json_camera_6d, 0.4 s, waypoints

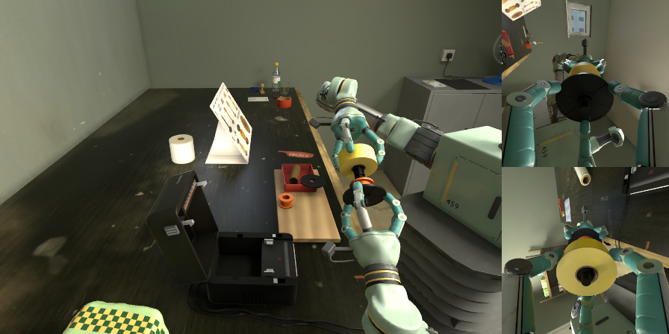R 249 -21 716, -4 80 -59, 53 52 67, 76, tips 0 -44 146, 40 24 146, -40 25 146. L 244 68 649, 4 -80 59, -53 -52 -67, 80, tips 0 47 147, 42 -25 146, -42 -25 146. Base. Camera 1456, -1 -88 -48
{"right": {"position": [0.249, -0.021, 0.716], "rotation": [-0.848, 0.285, 0.446, 0.528, 0.521, 0.671], "gripper": 0.076, "thumb": [0.000, -0.044, 0.146], "index": [0.040, 0.024, 0.146], "middle": [-0.040, 0.025, 0.146]}, "left": {"position": [0.244, 0.068, 0.649], "rotation": [-0.847, 0.290, 0.445, -0.530, -0.518, -0.671], "gripper": 0.080, "thumb": [0.000, 0.047, 0.147], "index": [0.042, -0.025, 0.146], "middle": [-0.042, -0.025, 0.146]}, "base": [0.000, 0.000, 0.000]}

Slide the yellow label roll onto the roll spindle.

{"right": {"position": [0.248, 0.011, 0.691], "rotation": [-0.848, 0.285, 0.446, 0.528, 0.523, 0.669], "gripper": 0.061, "thumb": [0.000, -0.016, 0.138], "index": [0.000, 0.004, 0.130], "middle": [-0.001, 0.006, 0.131]}, "left": {"position": [0.244, 0.068, 0.649], "rotation": [-0.848, 0.289, 0.445, -0.529, -0.519, -0.671], "gripper": 0.065, "thumb": [0.000, 0.019, 0.140], "index": [0.002, -0.005, 0.130], "middle": [-0.002, -0.004, 0.131]}, "base": [0.000, 0.000, 0.000]}
